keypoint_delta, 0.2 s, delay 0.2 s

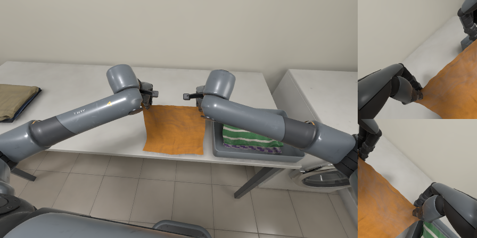R 89 471 432, 0 100 -3, -4 3 100, 0, tips 16 44 123, 24 54 126, 6 53 126, -13 47 121. L -128 469 449, -2 100 -3, -14 -3 -99, 0, tips 16 -39 124, 24 -51 125, 6 -50 125, -13 -48 121. Base. Head 9 52. Camera 1466, 0 78 62, 100 0 0

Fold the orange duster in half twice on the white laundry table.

R504523519500500504500499504t503516493i499486494m500492496r500500500 L501522519503501504503500504t504477491i499514495m500507496r500500500 B500500500
